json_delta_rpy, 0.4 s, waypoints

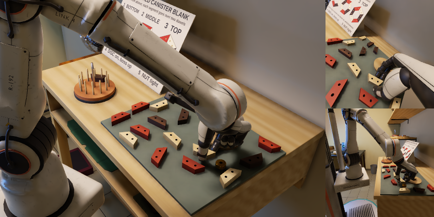R 388 -309 37, 0 17 -99, 100 0 0, 30, tips 21 41 176, 34 92 178, 9 92 178, -14 57 94, -30 55 84. Base. Camera -276 -559 661, 70 42 -57, 52 -85 2

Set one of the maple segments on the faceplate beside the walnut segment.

{"arm": {"position": {"x": 0.0, "y": 0.0, "z": -4.0}, "rotation": {"roll": -0.1, "pitch": 0.0, "yaw": 0.0}, "grip": 0.17, "thumb": {"thumb_x": -0.1, "thumb_y": 2.1, "thumb_z": 0.0}, "index": {"index_x": 0.0, "index_y": -2.8, "index_z": 0.0}, "middle": {"middle_x": 0.0, "middle_y": -3.8, "middle_z": 0.0}, "ring": {"ring_x": -0.1, "ring_y": 0.1, "ring_z": -0.1}, "little": {"little_x": 0.5, "little_y": -0.1, "little_z": 0.1}}}
